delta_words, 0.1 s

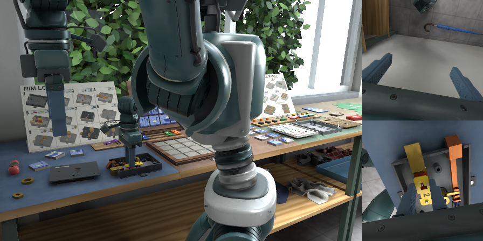R -176 415 999, 0 100 0, -50 0 86, 25. L -217 133 507, 1 100 0, 43 0 -90, 110. Base. Camera 452, 0 25 97, 100 -2 0

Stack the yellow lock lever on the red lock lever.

R down 11 close 25 L right 0
